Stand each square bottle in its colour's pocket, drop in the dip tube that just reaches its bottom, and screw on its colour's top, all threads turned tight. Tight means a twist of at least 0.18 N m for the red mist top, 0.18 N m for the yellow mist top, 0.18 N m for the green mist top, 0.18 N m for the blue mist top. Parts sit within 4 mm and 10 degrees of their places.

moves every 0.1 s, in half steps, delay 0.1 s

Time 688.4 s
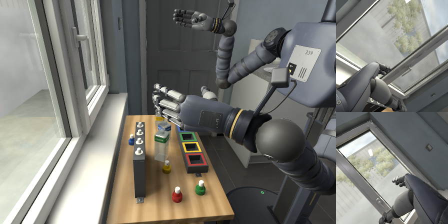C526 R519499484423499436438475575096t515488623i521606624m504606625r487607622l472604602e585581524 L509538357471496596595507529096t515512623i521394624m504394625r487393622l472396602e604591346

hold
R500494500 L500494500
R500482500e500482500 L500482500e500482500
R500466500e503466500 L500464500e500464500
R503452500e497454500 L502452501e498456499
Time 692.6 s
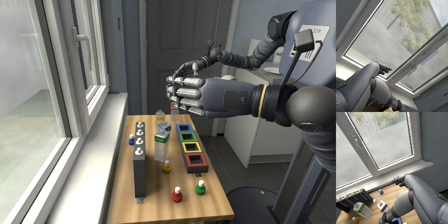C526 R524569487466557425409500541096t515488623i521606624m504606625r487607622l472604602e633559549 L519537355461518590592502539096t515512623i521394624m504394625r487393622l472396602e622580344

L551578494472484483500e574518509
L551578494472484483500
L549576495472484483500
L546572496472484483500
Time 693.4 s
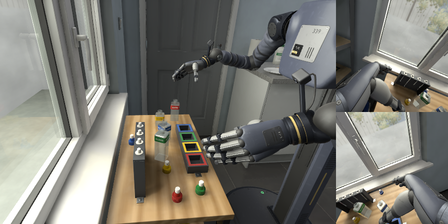C526 R524569487466557425409500541096t515488623i521606624m504606625r487607622l472604602e633559549 L537568352452557567581500559096t515512623i521394624m504394625r487393622l472396602e648584349

L500502500
hold
B500500501
B500500511
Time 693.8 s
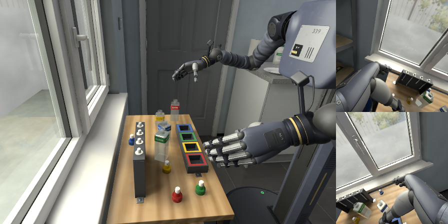C526 R524569487466557425409500541096t515488623i521606624m504606625r487607622l472604602e633559549 L538568352452557566581500559096t515512623i521394624m504394625r487393622l472396602e648584349

B500500529
R498500496 B500500544
L501500496 B500500548
B500500541
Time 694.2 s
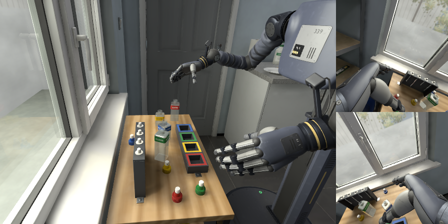C526 R519569474474557422405500532096t515488623i521606624m504606625r487607622l472604602e619559545 L546568341446557561575500566096t515512623i521394624m504394625r487393622l472396602e657584349

B500500525
hold
R501500506 L498498506
L498500503
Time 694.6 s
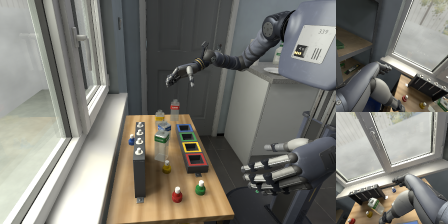C526 R516569465479557421403500526096t515488623i521606624m504606625r487607622l472604602e614559544 L552568334442557558570500571096t515512623i521394624m504394625r487393622l472396602e661584350

hold
hold
hold
hold
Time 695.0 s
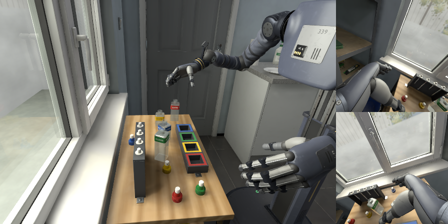C526 R517569466478557421404500526096t515488623i521606624m504606625r487607622l472604602e615559544 L551568334442557558571500571096t515512623i521394624m504394625r487393622l472396602e661584350

hold
hold
Ri501500500r500492501l500499501
Ri502500500m501500500r500462496l502480507
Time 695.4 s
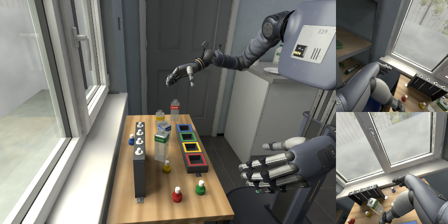C526 R517569466478557421404500526096t515488623i521606624m504606625r488604622l472604602e615559544 L551568335442557558571500571096t515512623i521394624m504394625r487393622l472396602e661584350

Rm502500500r502438471l505448498
Ri502500500m502500500r502449450l507439471
Rr503477453l505462452
Rl502489465
